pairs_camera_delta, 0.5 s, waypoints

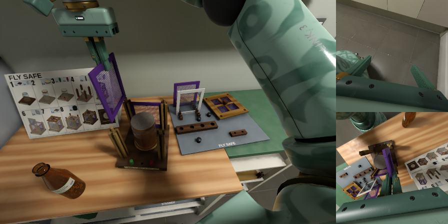R -173 -125 344, 1 73 68, -100 -4 5, 5. L -223 902 339, 32 95 4, -93 33 -15, 110. Base. Head -27 44. Camera 1350, 0 -72 -70

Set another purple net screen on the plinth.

R: position x=-3 y=+5 z=+4 rotation rx=+0.1 ry=-0.3 rz=+0.0 grip=-5 | L: position x=+0 y=+0 z=+0 | base forward=+0 left=+0 turn_left=+0.0
